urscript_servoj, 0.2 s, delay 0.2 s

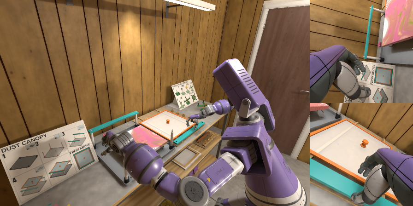R joints 86 79 -78 129 39 -58 73, 464 -273 937, 8 10 -99, 99 -13 7, 48, tips 15 15 124, 23 78 125, 7 78 125, -10 40 66. L joints 88 77 -46 83 94 -47 -60, 603 483 1135, 59 32 -74, -64 74 -19, 38, tips 15 -20 125, 24 -73 126, 7 -73 125, -10 -40 66. Torso joints 446. Base. Camera 50 816 1644, 55 -74 -40, -80 -60 1
servoj([1.4942, 1.3773, -1.3550, 2.2455, 0.6806, -1.0069, 1.2755]) # right
rq_move(127) # right
set_thumb([0.015, 0.015, 0.124]) # right
set_index([0.023, 0.078, 0.125]) # right
set_middle([0.007, 0.078, 0.125]) # right
set_ring([-0.010, 0.040, 0.066]) # right
servoj([1.5364, 1.3433, -0.8080, 1.4512, 1.6377, -0.8131, -1.0510]) # left
rq_move(154) # left
set_thumb([0.015, -0.020, 0.125]) # left
set_index([0.024, -0.073, 0.126]) # left
set_middle([0.007, -0.073, 0.125]) # left
set_ring([-0.010, -0.040, 0.066]) # left
set_torso([0.446])
set_base([0.000, 0.000, 0.0000])

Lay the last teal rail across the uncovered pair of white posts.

servoj([1.4650, 1.3460, -1.4429, 2.2039, 0.5545, -0.9526, 1.3482]) # right
set_ring([-0.010, 0.041, 0.066]) # right
set_index([0.023, -0.072, 0.126]) # left
